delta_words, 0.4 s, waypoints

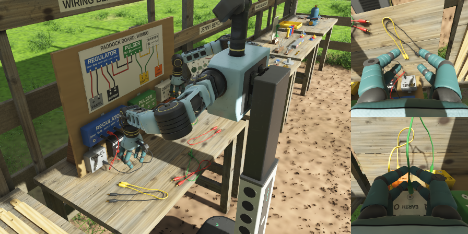R -2 784 1651, -1 100 1, -57 1 -82, 1, tips 19 -9 130, 19 8 130, -19 12 131, -19 -11 131. L -187 756 977, -5 100 4, -70 0 -72, 35, tips 19 26 131, 19 -26 131, -19 -26 131, -19 26 131. Base. Camera 992, -1 49 87, 100 2 0

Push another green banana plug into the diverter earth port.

R left 1 down 1 near 1 tipaway 0 close 1t500506498i500490496m500485495r500514495 L left 1 open 1t500500500i500500500m500500500r500500500 B500500500
